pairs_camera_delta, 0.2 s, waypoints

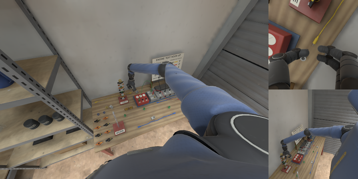R -35 0 1247, 0 65 76, -69 -54 47, 22, tips 0 -23 159, 15 22 161, -15 22 161. Base. Camera 1011, 0 -66 -75

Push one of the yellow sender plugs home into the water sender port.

position x=-14 y=+1 z=-1 rotation rx=+0.0 ry=+12.8 rz=+14.7 grip=-1 thumb thumb_x=+0 thumb_y=+0 thumb_z=-1 index index_x=+0 index_y=+0 index_z=+0 middle middle_x=+0 middle_y=+0 middle_z=-1 | base forward=+0 left=+0 turn_left=+0.0
